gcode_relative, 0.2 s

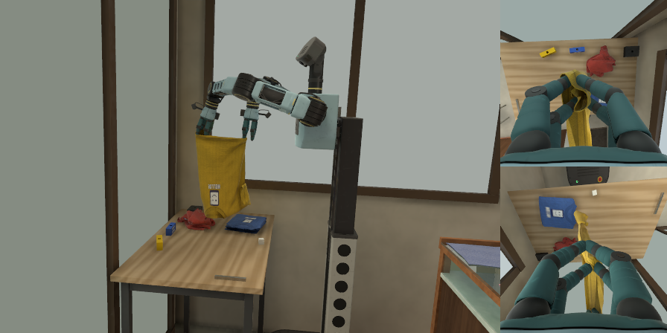R 345 -76 1297, 9 0 -100, 7 100 1, 0, tips 19 -2 131, 19 7 133, -19 21 132, -19 6 127. L 564 -69 1298, 29 -9 -95, -7 -100 7, 0, tips 19 -3 129, 19 -18 132, -19 -8 132, -19 7 128. Base. Camera 163 1735 1450, 9 -98 -16, -99 -10 4

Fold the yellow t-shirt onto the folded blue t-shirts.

T1 G91 G1 X2.6 Y8.1 Z1.3 A-0.1 B0.0 C1.2 S0.0
T2 G91 G1 X14.9 Y10.4 Z1.4 A-0.6 B-1.0 C1.2 S0.0
